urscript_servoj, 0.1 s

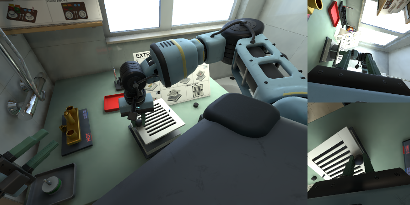R joints 113 48 -112 117 -87 76 92, 393 -220 128, -1 0 -100, 42 91 0, 26. L joints 64 54 -74 124 -101 -1 -104, 423 41 232, 40 -92 1, 0 1 100, 45. Torso joints 507. Base. Head -39 43. Camera 92 -53 557, 57 -46 -69, -63 -78 0
servoj([1.9730, 0.8440, -1.9498, 2.0500, -1.5250, 1.3197, 1.6092]) # right
rq_move(196) # right
servoj([1.1117, 0.9415, -1.2927, 2.1590, -1.7597, -0.0144, -1.8209]) # left
rq_move(151) # left
set_torso([0.507])
set_base([0.000, 0.000, 0.0000])
set_head([-0.6781, 0.7568])

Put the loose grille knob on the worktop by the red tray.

servoj([1.9649, 0.8404, -1.9342, 2.0405, -1.5220, 1.3268, 1.1513]) # right
rq_move(255) # right
servoj([1.1408, 0.9466, -1.3359, 2.1531, -1.7639, -0.0396, -1.8066]) # left
set_base([0.000, 0.000, 0.0001])
